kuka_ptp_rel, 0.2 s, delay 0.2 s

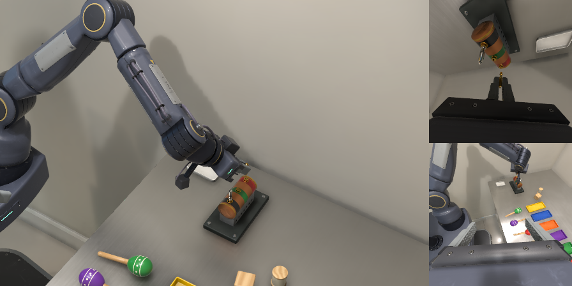R joints -20 -4 -2 101 25 68 104, 363 -58 353, 12 72 -68, 99 -10 7, 110. L joints 22 38 25 83 -85 70 103, 582 436 134, 23 64 -73, -94 34 0, 7. Torso joints 507. Camera 1206 -476 1320, -43 56 -71, 78 63 2

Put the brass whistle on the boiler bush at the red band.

L: PTP_REL {A1 0.24, A2 0.15, A3 -0.26, A4 0.49, A5 -0.65, A6 -1.01, A7 1.28}
L: GRIP(4.5)
